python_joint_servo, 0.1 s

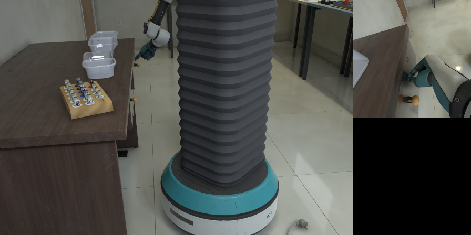R joints -41 35 59 144 39 38, -72 -634 657, 58 -52 -62, -77 -61 -21, 0, tips 11 43 124, 17 51 125, 7 44 66, -10 42 58, -22 40 53. Torso joints 422. Base. Camera 1106 797 1141, -65 -63 -42, -68 73 -3
arm.servo_j([-0.711, 0.618, 1.026, 2.505, 0.675, 0.670])
arm.gripper.move(0.000)
arm.move_thumb(0.011, 0.043, 0.124)
arm.move_index(0.017, 0.051, 0.125)
arm.move_middle(0.007, 0.044, 0.066)
arm.move_ring(-0.010, 0.042, 0.058)
arm.move_little(-0.022, 0.040, 0.053)
torso.move(0.422)
base.move(0.000, 0.000, 0.000)

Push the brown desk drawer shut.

arm.servo_j([-0.680, 0.627, 0.996, 2.511, 0.665, 0.659])
arm.move_thumb(0.016, 0.055, 0.120)
arm.move_index(0.019, 0.039, 0.120)
arm.move_middle(0.007, 0.045, 0.064)
arm.move_ring(-0.010, 0.043, 0.057)
arm.move_little(-0.021, 0.041, 0.052)
